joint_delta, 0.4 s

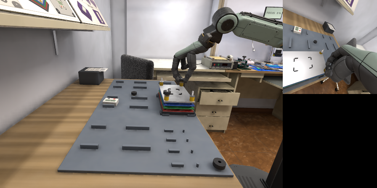R joints -11 -10 112 -26 -76 46, 495 6 97, 0 0 -100, 82 -57 0, 13, tips 21 40 148, 32 72 149, 8 72 149, -14 51 67. Torso joints 788. Base. Camera 570 716 281, 14 -92 -36, -99 -16 3

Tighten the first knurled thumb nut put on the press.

R447552450413360725487t507536484i496481492m499485493r500500500 B500500500
